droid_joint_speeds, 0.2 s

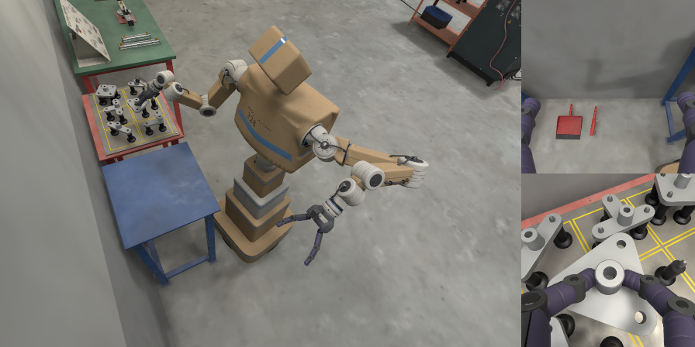R joints 13 21 27 114 47 -92 60, 385 -626 162, 52 -48 -70, -68 -73 0, 18, tips 0 -17 145, 0 18 146. L joints 53 116 -25 134 -53 6 -149, 368 454 368, 78 -7 -63, -15 -99 -7, 126, tips 0 75 146, 0 -74 147. Torso joints 566. Base. Camera 720 541 1171, -45 -35 -82, -74 66 12

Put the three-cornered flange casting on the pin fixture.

[0.27, -0.23, 1.00, -0.21, -0.11, 0.08, -0.89, 0.97, 0.000, 0.000, 0.000, 0.000, 0.000, 0.000, 0.00, 0.00, 0.00, 0.00, 0.00, 0.00, 0.00, 0.00, 0.000, 0.000, 0.000, 0.000, 0.000, 0.000, 0.001, 0.000, 0.000, 0.00]
